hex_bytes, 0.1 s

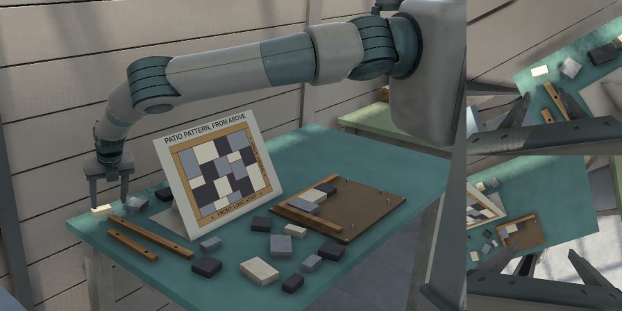R 495 269 1553, 0 100 0, 94 0 35, 128. L -355 665 1281, -17 93 33, 90 1 43, 73. Base. Camera 1628, 0 38 93, 100 -1 0

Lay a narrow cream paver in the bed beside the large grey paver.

8008008008008008000008BB7F788C8148227A46EA800800800
